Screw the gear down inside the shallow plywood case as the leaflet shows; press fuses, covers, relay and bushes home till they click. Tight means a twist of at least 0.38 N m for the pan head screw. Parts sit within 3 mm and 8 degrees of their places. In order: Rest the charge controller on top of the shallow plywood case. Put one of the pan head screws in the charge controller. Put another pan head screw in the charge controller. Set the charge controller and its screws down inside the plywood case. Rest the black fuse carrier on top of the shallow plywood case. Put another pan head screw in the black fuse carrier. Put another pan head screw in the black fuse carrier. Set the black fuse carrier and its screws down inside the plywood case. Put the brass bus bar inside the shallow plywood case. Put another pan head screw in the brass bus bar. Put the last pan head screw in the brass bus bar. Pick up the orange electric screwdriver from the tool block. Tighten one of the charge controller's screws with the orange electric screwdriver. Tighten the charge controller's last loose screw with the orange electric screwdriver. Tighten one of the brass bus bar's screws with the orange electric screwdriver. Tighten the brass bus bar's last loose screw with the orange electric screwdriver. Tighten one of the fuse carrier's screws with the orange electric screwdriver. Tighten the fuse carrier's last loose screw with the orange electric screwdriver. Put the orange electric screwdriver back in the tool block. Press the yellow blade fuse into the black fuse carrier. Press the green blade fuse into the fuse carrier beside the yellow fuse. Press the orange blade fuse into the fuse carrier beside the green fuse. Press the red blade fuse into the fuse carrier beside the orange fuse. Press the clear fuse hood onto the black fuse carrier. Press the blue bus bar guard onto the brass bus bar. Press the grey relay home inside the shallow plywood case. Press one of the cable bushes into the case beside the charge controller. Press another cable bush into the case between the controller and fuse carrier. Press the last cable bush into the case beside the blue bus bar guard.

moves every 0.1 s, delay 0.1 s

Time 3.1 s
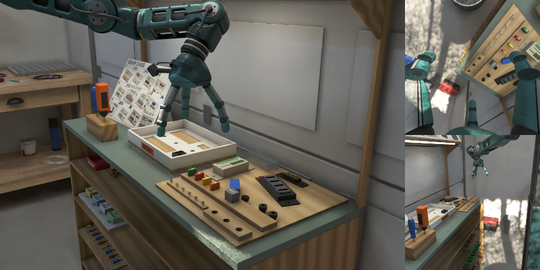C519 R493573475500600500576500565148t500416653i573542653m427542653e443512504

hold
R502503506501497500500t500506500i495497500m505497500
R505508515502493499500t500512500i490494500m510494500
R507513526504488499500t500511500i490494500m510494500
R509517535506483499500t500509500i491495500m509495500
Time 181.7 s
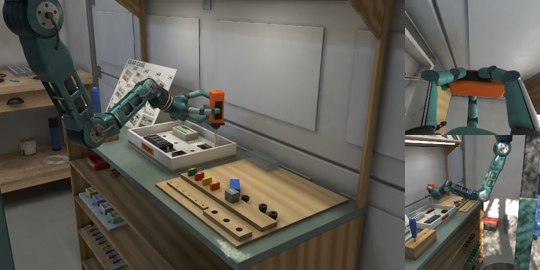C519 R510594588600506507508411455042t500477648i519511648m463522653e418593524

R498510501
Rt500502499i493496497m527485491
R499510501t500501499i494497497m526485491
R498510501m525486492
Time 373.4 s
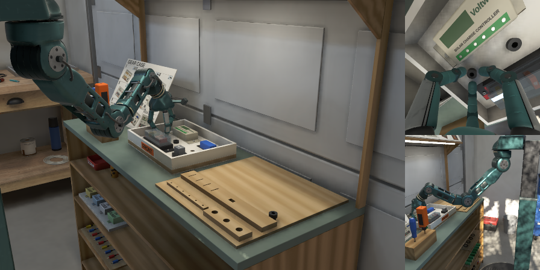C519 R462628631505600507440509421028t500477652i520511653m481511652e425597557

hold
hold
hold
R501500502496500502500t500504500i495497500m504498500
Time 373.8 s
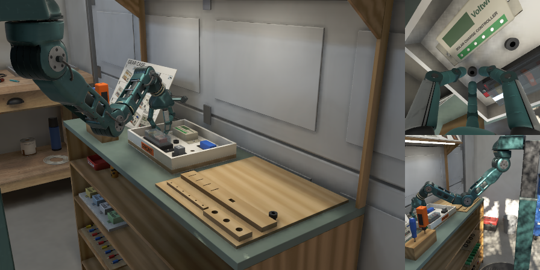C519 R462626631505600507440509421028t500477652i520511653m481511652e425597557

R502500503492500505500
Rt500504500i495497500m504498500
Rt500504500i495497499m504498500
Rt500504500i495497499m504498500
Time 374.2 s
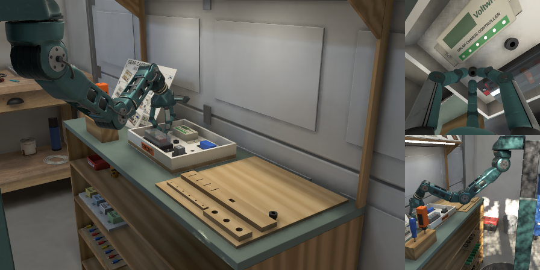C519 R462627632500600500440500420018t500482652i514508653m485509652e427592561

R500500499500500500500t500504500i495497500m504498500
R500502500t500504500m504497500
R500504501t500504500i496498500m504497500
R500506500t500504500i495497500m505497500
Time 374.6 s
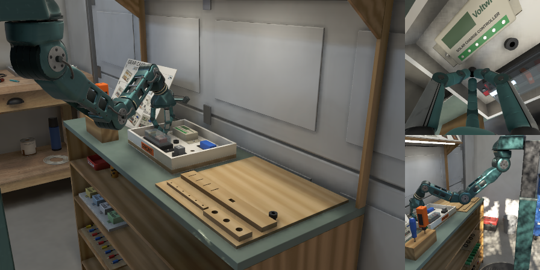C519 R462627632500600500440500420007t500487652i509505653m490506653e427592561

R500508499t500504500m505497500
R500509499t500504500i496498500m505497500
R500513499t500504500
R501516499t500505500
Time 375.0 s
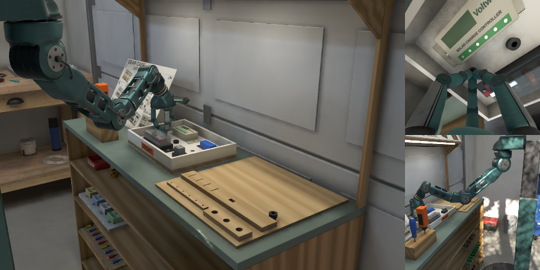C519 R462628632501600501440502420000t500491653i507504653m493504653e427592560

R501519500t500503499i495497498m505497498
R501519499t500504498i493496497m507496497
Rt500508495i488493493m512493493
Rt500512494i484490490m517490490
